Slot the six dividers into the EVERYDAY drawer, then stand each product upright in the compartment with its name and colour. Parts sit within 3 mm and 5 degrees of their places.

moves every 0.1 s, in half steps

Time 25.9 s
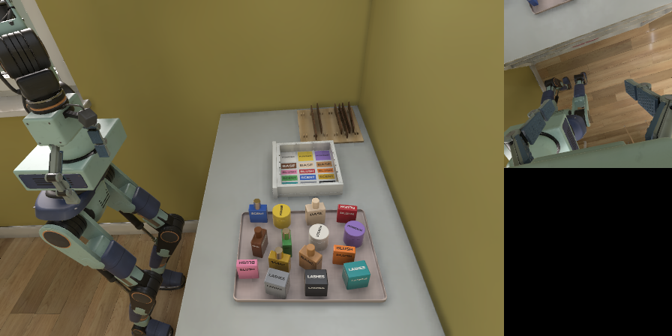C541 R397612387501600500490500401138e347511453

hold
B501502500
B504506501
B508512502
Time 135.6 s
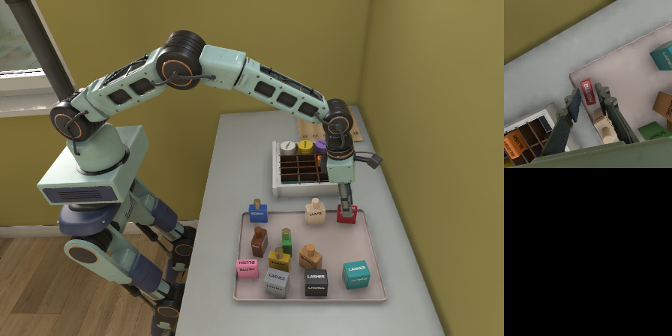C541 R546672407517598496474500403034e455564416

hold
hold
R500500498500500500484
hold
R500500500
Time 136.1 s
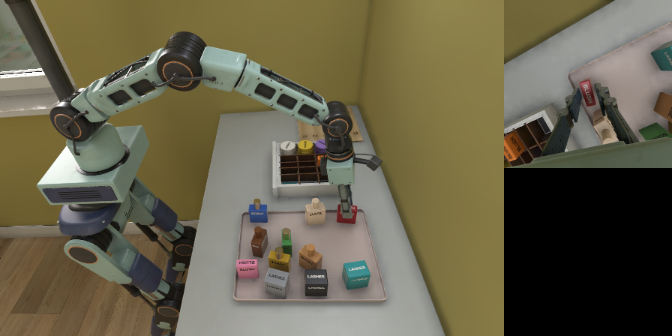C541 R546672407517598496474500403028e455564416

hold
R500500500500500500496
hold
hold
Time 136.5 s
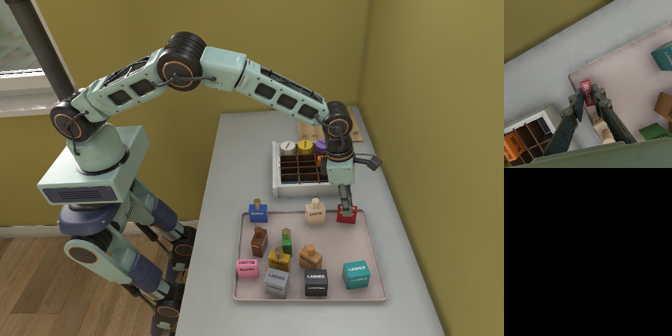C541 R546672407517598496474500403020e455564416

R499472504
R496442511500498500500
R484420537500494500500
R474422568500490500500
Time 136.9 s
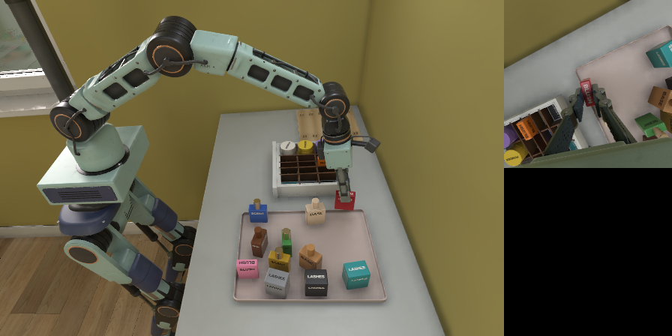C541 R544660412518598496477500403020e452557418

R464438594498488500500
R459462607500488502500
R457482611500488502500
R456494614500488502500
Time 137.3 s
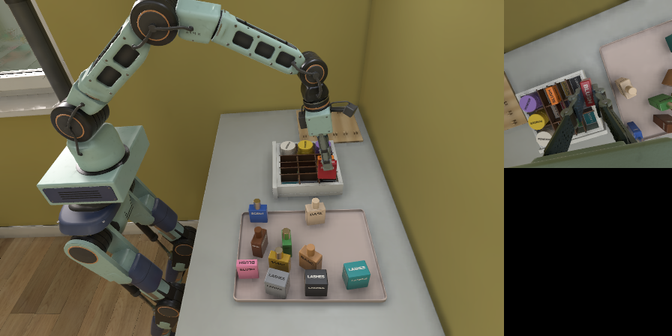C541 R535652436518598497487500401020e445544428

R456500614500488502500
R459502609502490502500
R466502590502492502500
R473502566
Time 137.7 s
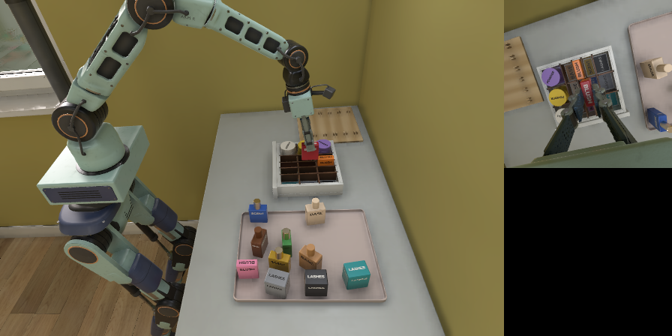C541 R526652458518598499494500400020e441539438

R488500533500498500500
hold
hold
hold
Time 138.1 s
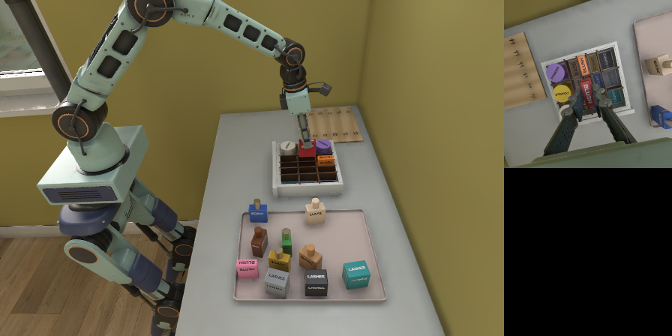C541 R525652460518598499494500400020e440538440

R500522500
R500542500e517518495
R502546500
R502538498
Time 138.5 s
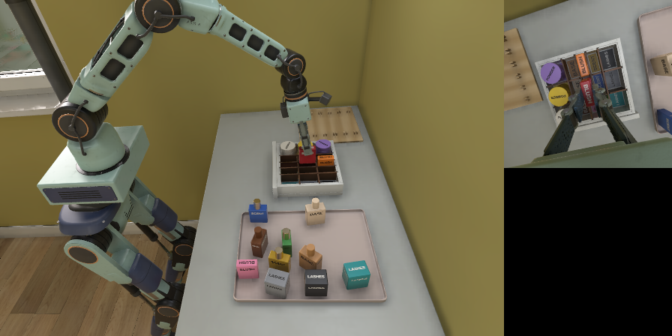C541 R525660460518598499494500400020e443541440

R500536500
R498534500
R498532500
R500526500
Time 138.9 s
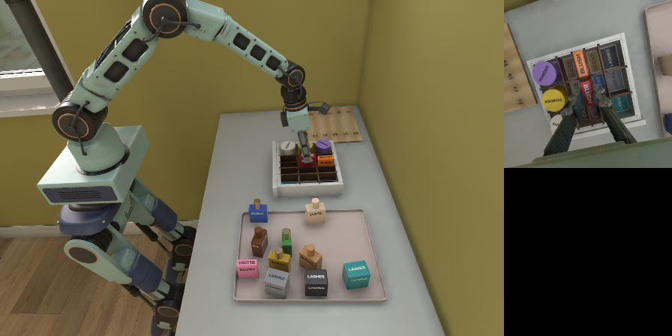C541 R525668460518598499494500400020e446545440

R500516500
hold
hold
hold
R500502502
